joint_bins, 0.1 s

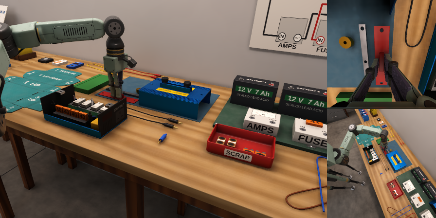R joints -52 101 83 100 77 94 41, 730 7 826, 0 0 -100, -100 0 0, 13. Torso joints 543. Base. Camera 9 -541 1209, 80 39 -45, 45 -89 3

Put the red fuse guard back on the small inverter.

128 128 128 128 128 128 128 1 128 128 128 128
